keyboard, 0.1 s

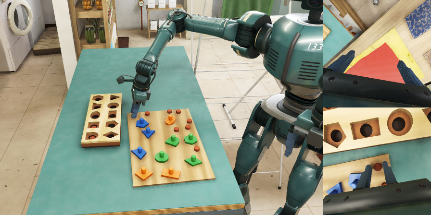R -116 726 1113, -26 97 -3, -15 -1 99, 30. L 360 516 570, 0 100 0, 69 0 -73, 110. Base. Camera 755, 0 53 85, 100 0 0

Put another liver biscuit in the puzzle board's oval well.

R> f1 s1
